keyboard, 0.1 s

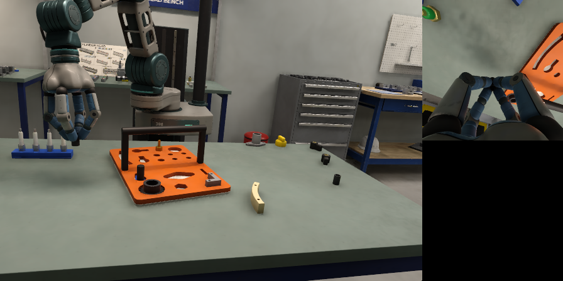R -300 225 712, 15 98 -15, 99 -14 8, 12, tips 0 -15 156, 15 0 156, 0 16 157, -16 0 157. Base. Camera 347, 3 29 96, 100 -9 0

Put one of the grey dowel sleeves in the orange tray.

> d17 r14 w15 e2 x12
